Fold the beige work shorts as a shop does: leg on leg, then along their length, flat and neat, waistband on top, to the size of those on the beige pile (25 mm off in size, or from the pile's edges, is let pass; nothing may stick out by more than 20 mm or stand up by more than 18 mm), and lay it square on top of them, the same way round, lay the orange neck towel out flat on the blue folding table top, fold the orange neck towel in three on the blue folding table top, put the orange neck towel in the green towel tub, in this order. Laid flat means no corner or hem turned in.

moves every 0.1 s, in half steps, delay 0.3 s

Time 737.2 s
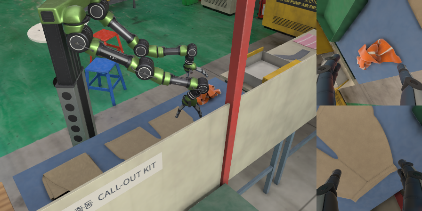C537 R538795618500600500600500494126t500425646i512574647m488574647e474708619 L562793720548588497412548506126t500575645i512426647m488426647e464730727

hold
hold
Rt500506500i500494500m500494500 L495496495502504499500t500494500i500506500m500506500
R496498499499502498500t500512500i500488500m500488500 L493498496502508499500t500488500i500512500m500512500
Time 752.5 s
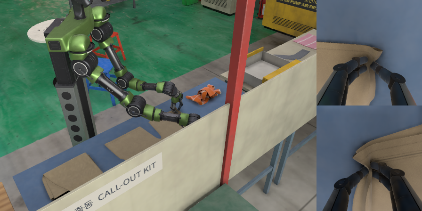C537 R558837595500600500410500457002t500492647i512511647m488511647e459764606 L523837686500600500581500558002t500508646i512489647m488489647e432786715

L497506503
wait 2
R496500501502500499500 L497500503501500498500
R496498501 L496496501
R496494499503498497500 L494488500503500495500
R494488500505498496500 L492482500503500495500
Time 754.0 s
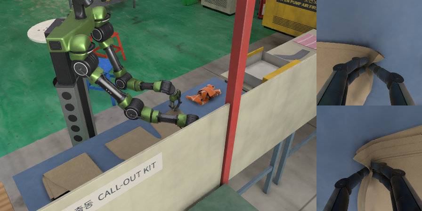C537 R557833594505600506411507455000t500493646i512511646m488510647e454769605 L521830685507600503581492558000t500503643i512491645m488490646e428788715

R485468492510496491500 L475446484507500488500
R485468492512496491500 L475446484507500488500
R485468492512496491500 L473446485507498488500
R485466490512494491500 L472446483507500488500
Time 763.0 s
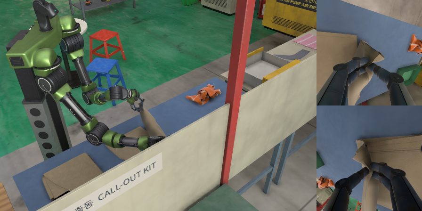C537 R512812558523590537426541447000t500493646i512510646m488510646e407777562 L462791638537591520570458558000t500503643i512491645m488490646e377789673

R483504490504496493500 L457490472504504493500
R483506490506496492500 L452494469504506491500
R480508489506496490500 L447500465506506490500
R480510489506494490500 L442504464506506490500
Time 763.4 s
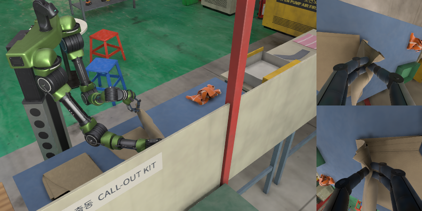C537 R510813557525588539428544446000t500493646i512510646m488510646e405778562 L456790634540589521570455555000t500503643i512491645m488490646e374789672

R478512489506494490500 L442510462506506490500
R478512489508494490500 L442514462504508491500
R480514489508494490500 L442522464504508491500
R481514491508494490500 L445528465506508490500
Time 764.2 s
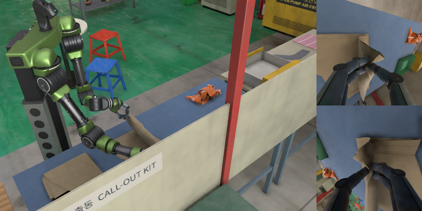C537 R505817553531583547436555446000t500493646i512510646m488510646e401779560 L441794623551583523569445547000t500503643i512491645m488490646e367791674

R486520494508494490500 L456550475504508491500
R486520495508494492500 L458552476504508491500
R486520495506494492500 L460556476504508493500
R488520493506494490500 L463558477506506492500
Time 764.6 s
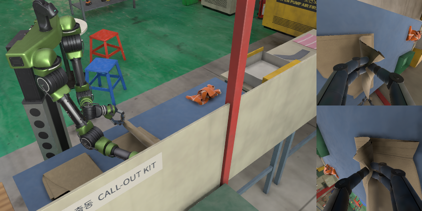C537 R503820552534579551441560446000t500493646i512510646m488510646e399780559 L434801618556579524567439543000t500503643i512491645m488490646e364791675

R488520493506494490500 L465560478506506490500
R488522493506494490500 L466560480506506490500
R488520495506496490500 L468560482504508491500
R489520497506496490500 L471558485504506491500
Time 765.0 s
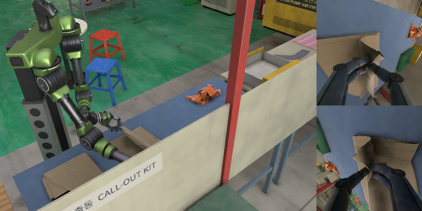C537 R501824550536575555446565447000t500493646i512510646m488510646e399779557 L427811613561575524565434538000t500503643i512491645m488490646e362792676

R491518496506496492500 L474556486504506493500
R491518498506496492500 L478552489504506493500
R493516498505496495500 L481548491503506495500
R494514500505496495500 L483544492503504495500
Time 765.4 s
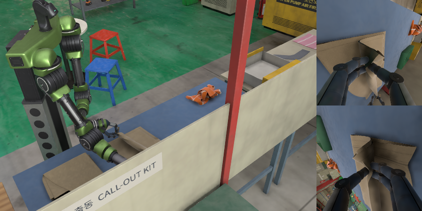C537 R499827550539571559451570448000t500493646i512510646m488510646e400778555 L423820610566571524563430534000t500503643i512491645m488490646e361792676

R494512500503496495500 L486538494503504495500
R494510500503496495500 L486534495
R494508500 L489528497501504496500
R496504499501498498500 L491522498
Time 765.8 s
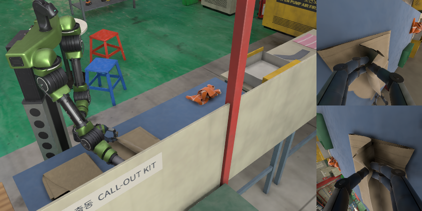C537 R499830549540568562454573449000t500493646i512510646m488510646e401776553 L420828608569568524561427531000t500503643i512491645m488490646e360791674

R498502501501498498500 L494514500
R498500501
hold
hold
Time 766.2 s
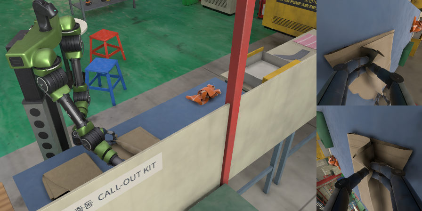C537 R498831549540567563456574449000t500493646i512510646m488510646e403775551 L419832607571567523560426529000t500503643i512491645m488490646e360791674

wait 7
R501494504498502501500 L504494505
R502492506 L508486508501498502500
R505488509497502503500 L514478513499498502500
R506484509497502505500 L519470516497496505500
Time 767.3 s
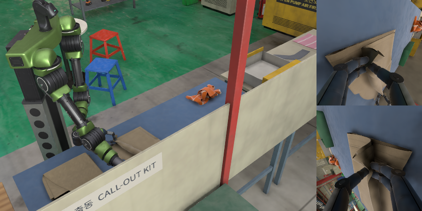C537 R498832549540567563457574449000t500493646i512510646m488510646e403775551 L419832607571567523561426529000t500503643i512491645m488490646e360791674

R511480509497504505500 L524464520497496505500
R511478511495504505500 L529460523498496507500
R512478515495504505500 L533454528496496507500
R515476517494506508500 L538448531496496507500
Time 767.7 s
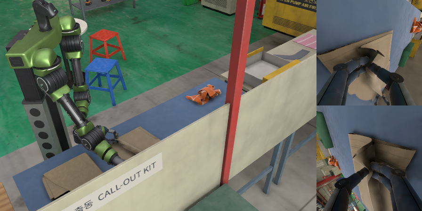C537 R499830550539569561455572448000t500493646i512510646m488510646e402776553 L422828609569569524562428531000t500503643i512491645m488490646e360792676

R517474516494506508500 L542442534494494508500
R519470518492506510500 L547440537494494510500
R522468519492506510500 L548438541494492510500
R522470519492506510500 L550438540495492512500
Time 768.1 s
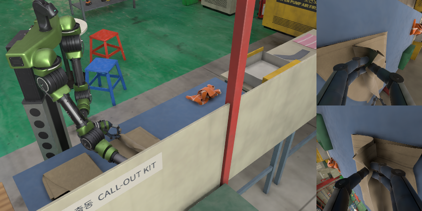C537 R502827552538572558450569447000t500493646i512510646m488510646e401778556 L428821614565572523564431534000t500503643i512491645m488490646e361792679

R520470519492508510500 L550436540495492512500
R520470519492508508500 L550438540495492512500
R520470519492508508500 L550438540494494510500
R522470519492508508500 L550440540494494510500
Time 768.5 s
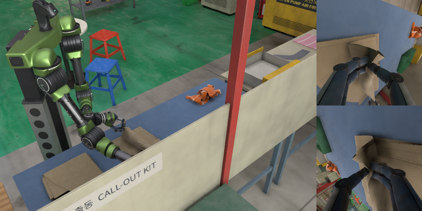C537 R506822554536576554445564446000t500493646i512510646m488510646e402778558 L436811620559578524567437539000t500503643i512491645m488490646e363792680

R522472519492506510500 L550442540494494510500
R522472519491506511500 L550444540494492510500
R520474519491506511500 L550444540494492510500
R520474519491508511500 L550444540494492510500
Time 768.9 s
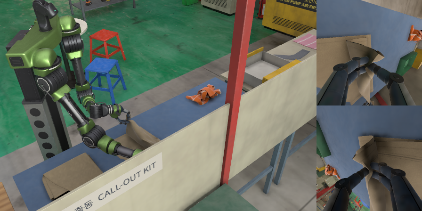C537 R509818557534581549439558446000t500493646i512510646m488510646e403778560 L444802626553582523570443544000t500503643i512491645m488490646e365792679

R522474519492508510500 L550446540495494512500
R522474521492506510500 L550448540495494512500
R520476519492506508500 L548452539496494509500
R517480518492506508500 L545454535496494509500
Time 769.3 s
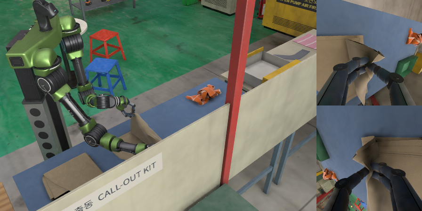C537 R512815559530584544434552446000t500493646i512510646m488510646e404778561 L451795631547585523571448548000t500503643i512491645m488490646e368791677

R515482517494506508500 L538460533496494507500
R514482513494504508500 L535464530496494507500
R512484513495504505500 L530470527496494507500
R511486509495504505500 L525474522
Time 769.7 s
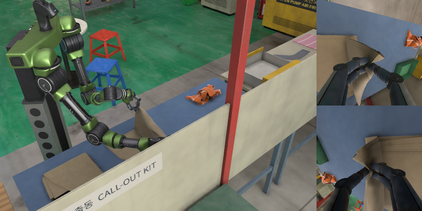C537 R516812562527588539429546446000t500493646i512510646m488510646e408776563 L460787638541589522572454552000t500503643i512491645m488490646e376789673

R508490508 L520478519497496505500
R506492507497502503500 L514482515
R502494508497502503500 L509488512
hold
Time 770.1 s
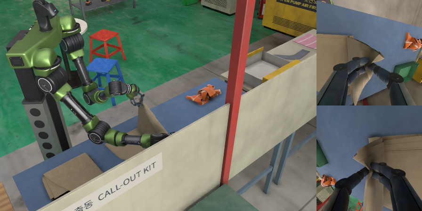C537 R518810564525590537427543446000t500493646i512510646m488510646e410775564 L464783641537590521572458554000t500503643i512491645m488490646e380788671

hold
R499496502500500500500
hold
hold
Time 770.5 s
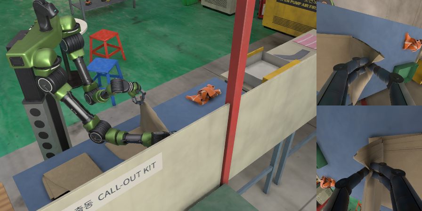C537 R518809564524590535426541446000t500493646i512510646m488510646e411774564 L466781642536591521572459555000t500503643i512491645m488490646e382787670

R498498501
hold
hold
hold
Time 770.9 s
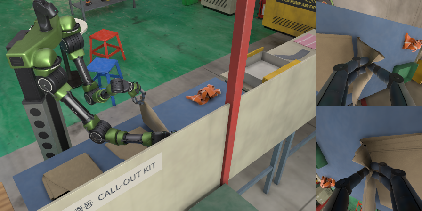C537 R518809564524590536426541446000t500493646i512510646m488510646e411774564 L466781642536591521572459555000t500503643i512491645m488490646e382787670

hold
hold
hold
hold
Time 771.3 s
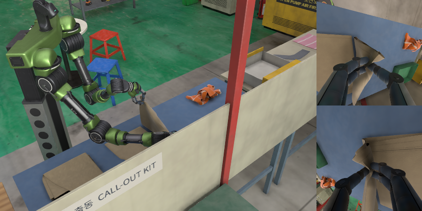C537 R518809564524590536426541446000t500493646i512510646m488510646e411774564 L466781642536591521572459555000t500503643i512491645m488490646e382787670

hold
hold
hold
hold
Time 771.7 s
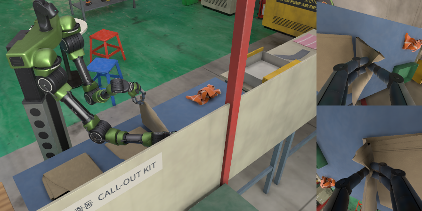C537 R518809564524590536426541446000t500493646i512510646m488510646e411774564 L466781642536591521572459555000t500503643i512491645m488490646e382787670

hold
hold
hold
hold
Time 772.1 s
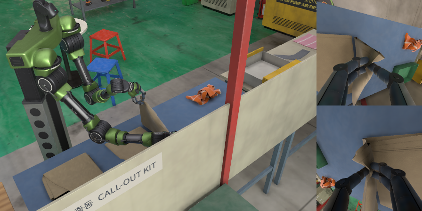C537 R518809564524590536426541446000t500493646i512510646m488510646e411774564 L466781642536591521572459555000t500503643i512491645m488490646e382787670

hold
hold
hold
R496498499 L494502500
